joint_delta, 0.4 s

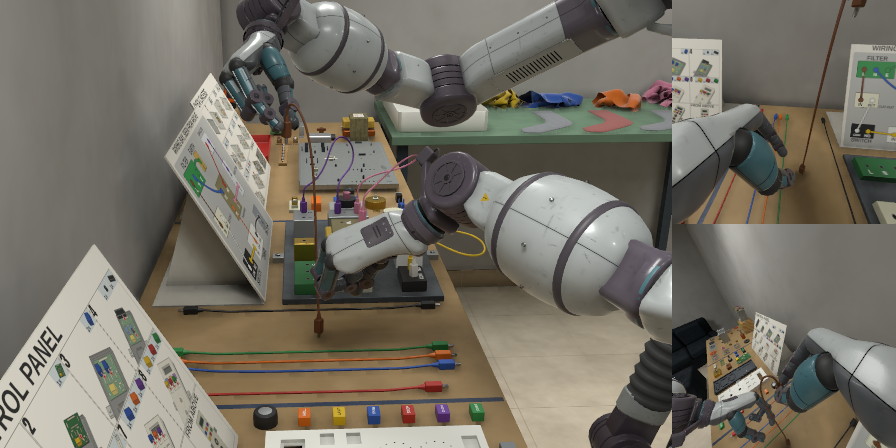R joints 60 28 -37 90 90 -75 17, 687 4 339, -45 54 -70, 77 64 0, 0, tips 22 44 153, 24 73 156, 9 55 82. L joints 35 47 -51 122 15 -63 95, 601 95 105, 18 -50 -85, -94 -34 0, 11, tips 21 -36 153, 23 -81 155, 9 -54 93. Torso joints 559. Base. Camera 658 1147 582, -4 -94 -34, -100 5 0

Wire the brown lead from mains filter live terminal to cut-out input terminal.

R499500500499500500499500t501505499i501495499m500500500 L486464499500432433565499t500500500i499499500m500501500 B500500500
